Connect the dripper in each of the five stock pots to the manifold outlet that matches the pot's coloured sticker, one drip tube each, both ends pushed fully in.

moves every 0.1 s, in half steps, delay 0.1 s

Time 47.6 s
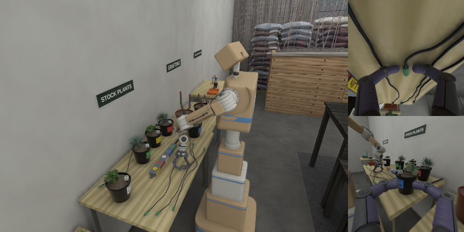C525 R592698694412494453453499588026t500478630i500521631e651644692 L499745544487593466597505476021t500519629i500481631e511641531

Lt500497501i500506500
Li500506499
Lt500497500i500506499
Lt500497500i500505499
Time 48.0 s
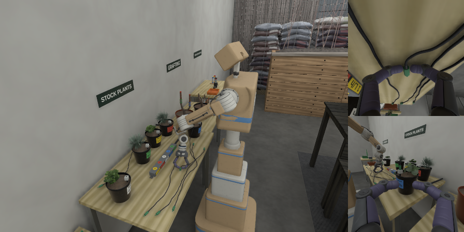C525 R592698694412494453453499588026t500478630i500521631e651644692 L499744544487593466597504476012t500516630i500487631e511641531

Lt500500499i500502499
Lt500497498i500507496
Lt500494496i500512492
Lt500492496i500513492
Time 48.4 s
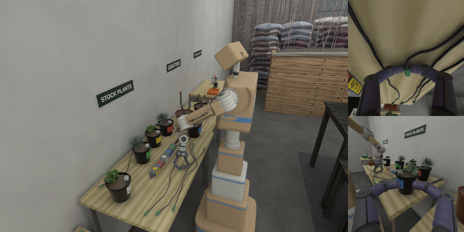C525 R592698694412494453453499588026t500478630i500521631e651644692 L499745544487593466597505476008t500515629i500490630e511641531

Lt500494498i500509496
Lt500496499i500505498
Li500505498
Lt500495498i500508496
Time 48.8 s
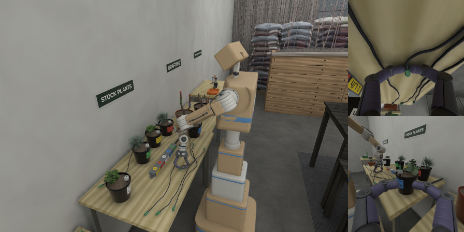C525 R592698694412494453453499588026t500478630i500521631e651644692 L499745544487593466597505476008t500515629i500490630e511641531

L502490499t500492496i500513492
L501480504503500501500t500489494i500518489
L492468520514500500500t500492496i500513493
L482464538528500498500t500494497i500510495
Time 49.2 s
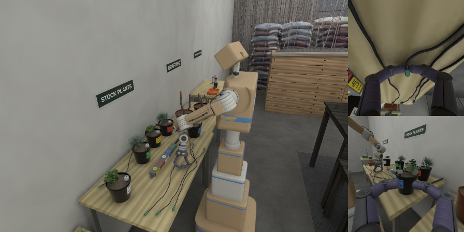C525 R592698694412494453453499588026t500478630i500521631e651644692 L499742546487594468597505476007t500514629i500491630e508639529

L475470557542498499500t500493497i500511494
L479478569552496499500t500492495i500513492
L487476575556494501500t500493497i500511494
L498470580557490503500t500492495i500513492
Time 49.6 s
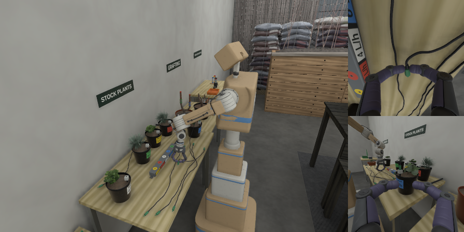C525 R592698694412494453453499588026t500478630i500521631e651644692 L495737557488599493597510480007t500514629i500491630e504635519

L508462585557486503500t500490494i500515490
L515454588557482503500t500489493i500517488
L519446591557478503500t500487492i500519487e511516455
L518444589555476504500t500486491i500521485e514520467
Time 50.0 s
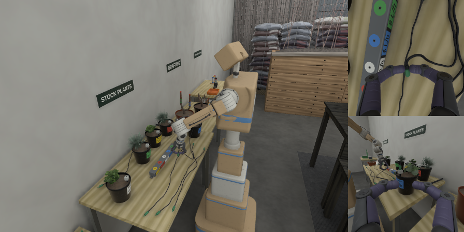C525 R592698694412494453453499588026t500478630i500521631e651644692 L496729579484592534598518497007t500514629i500491630e505637504

L511448589554472503500t500486492e520530482
L500454587552470502500i500522485e524538496
L481466577549470501500
L463478563545468504500
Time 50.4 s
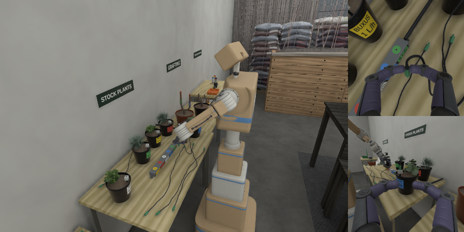C525 R592698694412494453453499588026t500478630i500521631e651644692 L497718598473575561596516524006t500514629i500491630e509644503

L444486542545464506500
L435494514543462507500t500485491i500523484
L435502478540462510500e539542501
L441508448535464510500
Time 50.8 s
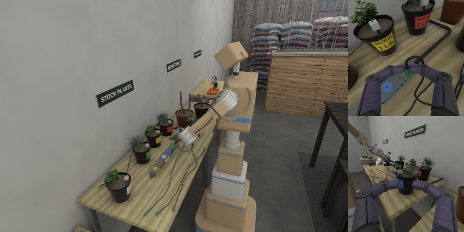C525 R592698694412494453453499588026t500478630i500521631e651644692 L486715606456556571588508547006t500514629i500491630e514651504

L454518427528468510500
L472526425520474508500
L486526447512484507500
L495520474
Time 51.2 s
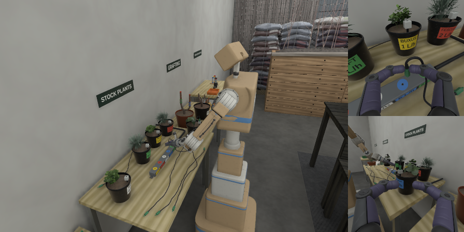C525 R592698694412494453453499588026t500478630i500521631e651644692 L475719592437538568574501568006t500513629i500491630e524659500

L500510493t500486492i500521486
L502502496501498502500t500490495i500516491
Lt500493497i500512494
hold
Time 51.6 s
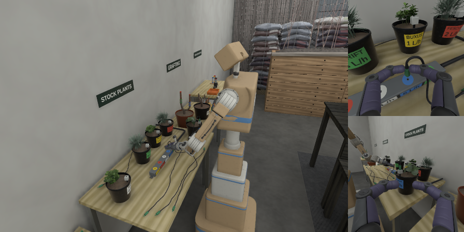C525 R592698694412494453453499588026t500478630i500521631e651644692 L475721591435536567572501569006t500514630i500491631e525660501

L499500498
L497512502501500502500
L496522505501500504500
L499522503501500504500
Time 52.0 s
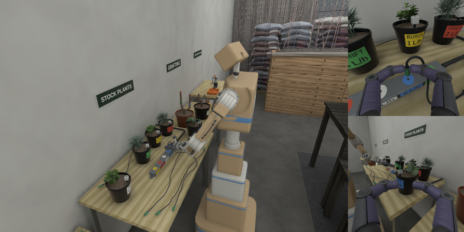C525 R592698694412494453453499588026t500478630i500521631e651644692 L474723591435535567572502569007t500514630i500491631e527662504

L502518499
L501514497
L501510497
L501508497
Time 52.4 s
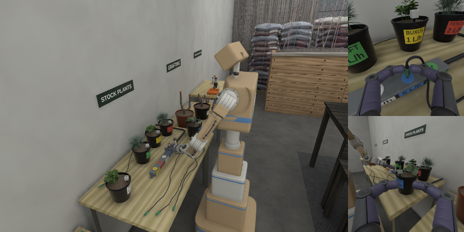C525 R592698694412494453453499588026t500478630i500521631e651644692 L474727592434534567572503569007t500514630i500491631e529664507

L501506497e498500511
hold
L501500497
Lt500491495i500515492
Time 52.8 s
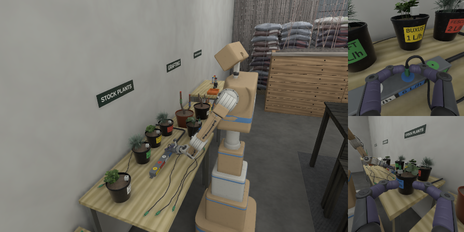C525 R592698694412494453453499588026t500478630i500521631e651644692 L474728592434534567572503569007t500514630i500491631e529664508

Lt500489494i500517490
Lt500487492i500520487
L502508496t500486491i500522485
L502516496t500484490i500523483
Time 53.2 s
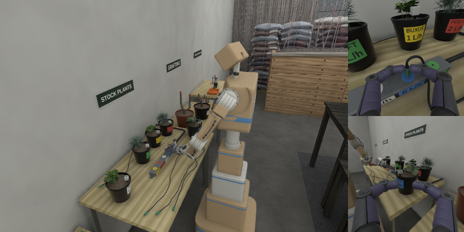C525 R592698694412494453453499588026t500478630i500521631e651644692 L474728592434534567572503569006t500514630i500491631e529664508

L504520495
L503520493
L504518492
hold
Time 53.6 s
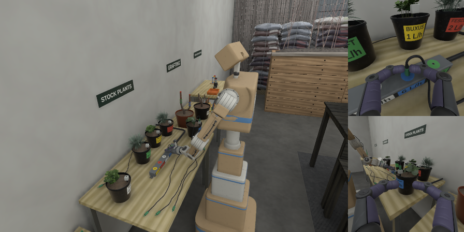C525 R592698694412494453453499588026t500478630i500521631e651644692 L474731592434533568572502569006t500514630i500491631e532665511

hold
hold
L503512493
hold
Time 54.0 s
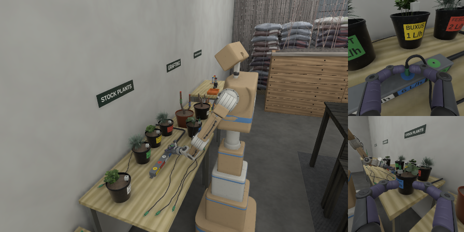C525 R592698694412494453453499588026t500478630i500521631e651644692 L474731592434533568572502569006t500514630i500491631e532665511

L504506495
L501498497
L501496497e502500492
L501494497e506502494
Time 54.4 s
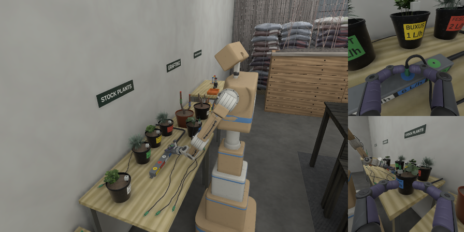C525 R592698694412494453453499588026t500478630i500521631e651644692 L474731592434534567572503569006t500513630i500491631e531665510

hold
Lt500488493i500519488
Lt500491495i500514492
Lt500492496i500512493
Li500512493
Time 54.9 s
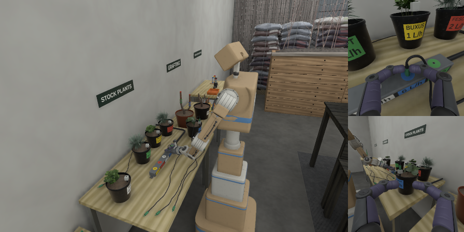C525 R592698694412494453453499588026t500478630i500521631e651644692 L474731592434534567572503569007t500514630i500491631e532665510

L501498497t500496497i500507495
L501500497t500502499i500497498
Lt500507501i500490499
Re486502504 Lt500507501i500489500
R499498496 L502498496t500506500i500491501
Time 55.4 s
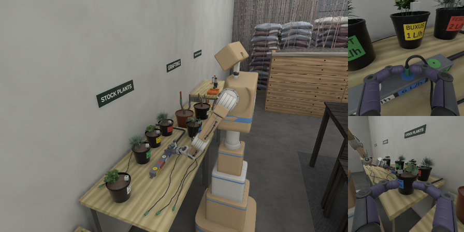C525 R592698694412494453453499588026t500478630i500521631e651644692 L474731592434534567572503569013t500517630i500487630e532665510

R498502497503498498500 L508494490
R496510493510496493500 L522488478t500502499i500499500
R488526486524494486500e496496505 L543478457
R482542480534492480500 L555474442496502501500t500499500
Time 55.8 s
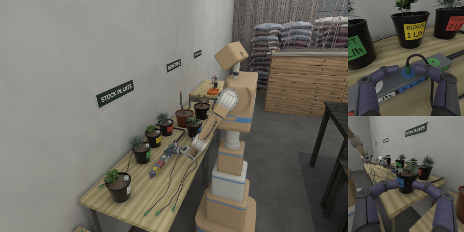C525 R591699693413497451451498587026t500478630i500521631e649644693 L475730590434534567572503569027t500523630i500479631e532665507

R480550480540490476500 L553482446485506503500
R478554481543488474500 L549494454474510505500e486478449
R482554480543486474500 L538506467461514506500e477476469
R486554483542486472500 L531514475454518506500e475476480
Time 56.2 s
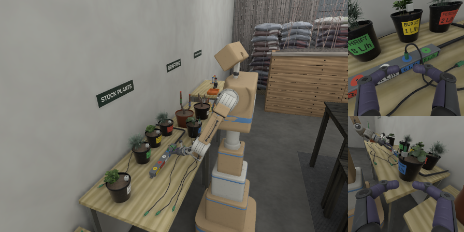C525 R586712689419528449443481580026t500478630i500521631e652646690 L487727578437542565575514564026t500522630i500479631e529660491

R488552486542488472500 L530516476449520507500e475476488
R490550485545490473500 L530514473449520507500e475476490
R492546484543490474500 L529510471450520504500
R493542483545490473500 L527508468448522505500
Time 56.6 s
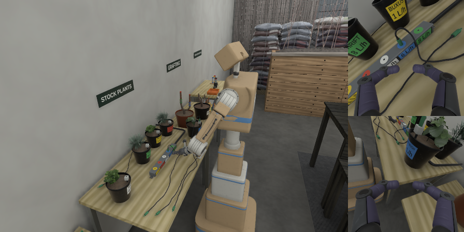C525 R584724686432557455431471567026t500478630i500521631e659649684 L494731573442561555582538544026t500522630i500479631e524656489

R498538482546490475500 L526506466447524504500
R502532482546490475500 L526504464449524503500
R504526481544492476500 L525500462450526500500e474476498
R506520480543492474500 L522498461451526499500e479478497
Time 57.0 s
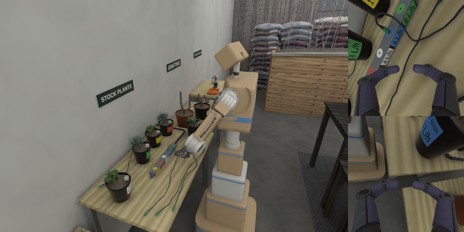C525 R584733683447580472421466551026t500478630i500521631e663650679 L499733566448577538585551512026t500522630i500479631e520651488

R510514479543492474500 L519496456450526497500e489486495
R513506480543492474500 L518494455452526496500
R516498480543492471500 L517490453451530494500
R515488483539494472500 L514490452454528492500
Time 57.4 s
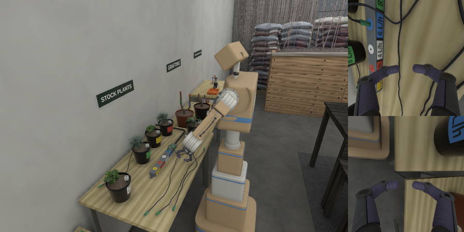C525 R586736679465593496412468535026t500478630i500521631e663652675 L503733556455587518584548476026t500522630i500479631e520651487

R516480485535494472500 L512488453457526490500e561562520
R516478485530494473500e467532486 L511488455460524490500e584580540
R514478488523494477500e460542471 L507486474470520491500e612588553
R508480494518496483500e457546461 L506490477478512493500e633578549
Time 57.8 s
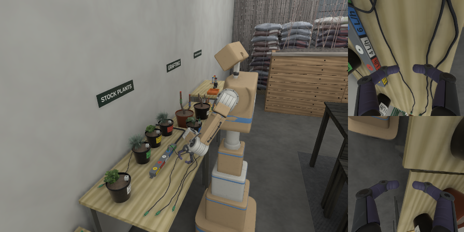C525 R589733677481597515406477525026t500478630i500521631e660656674 L505730548461592502579535450026t500522630i500479631e529660490

R488476500516496492500e454566405 L510496467480508494500e624558543
R498480501513498491500e451578331 L514498462480508494500e598538543
R520488494509500485500e452560326 L511494469481508493500e571522542
R527490490510500482500 L510494475484508494500e551512538
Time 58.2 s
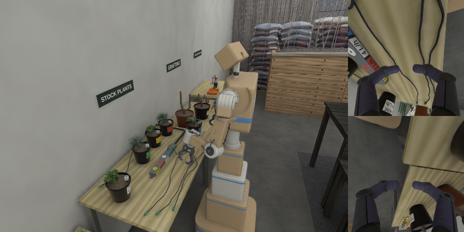C525 R589728677489596526404483520026t500478630i500520631e649671645 L506728542466594491575522437026t500522630i500479631e557674501

R514494493512498482500e478508459 L511500473480512492500e534506526
R509504496512498482500e496500512 L515508471476516489500e518502510
R507510496508500487500e506496539 L512514478483512492500e496498491
R505512497506500494500e510494544 L508518490e478494478
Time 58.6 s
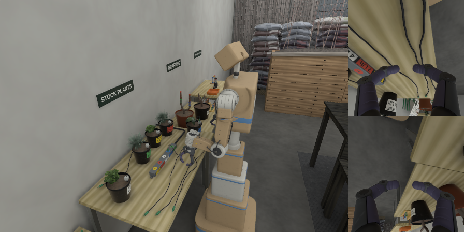C525 R592728676500594534402494518026t500478630i500521631e647671644 L508729536471594481569507428026t500522630i500479631e561674503

R503510498e506496532 L501514494497500499500e478496481
Re503498512 Le490498492
hold
hold
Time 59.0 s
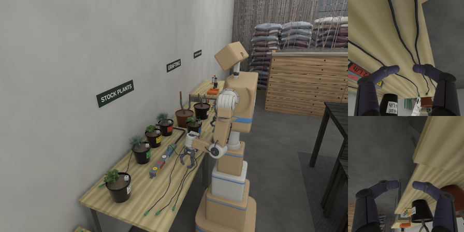C525 R593730676501594535402495518026t500478630i500521631e648671648 L508732535471593479569505427026t500522630i500479631e558674501

hold
hold
R503498501 L503498501
hold
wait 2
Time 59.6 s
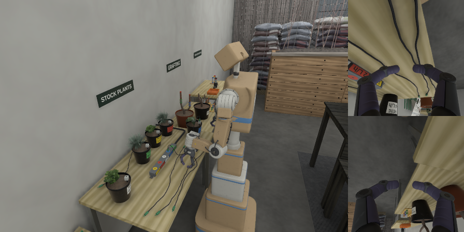C525 R593730676501594535402495518026t500478630i500521631e648671648 L509732535471593479569505427026t500522630i500479631e558674501

B500501500
L502498499 B500508500
B501518500
B501529500
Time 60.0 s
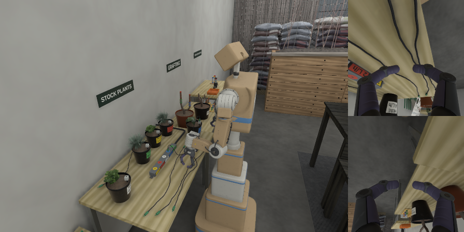C525 R592730674501594535402495518026t500478630i500520631e647671645 L508731533471593479569505427026t500522630i500479631e557674498

B501538501
B502547501
R501496497500500500500 B503554500
B503561500
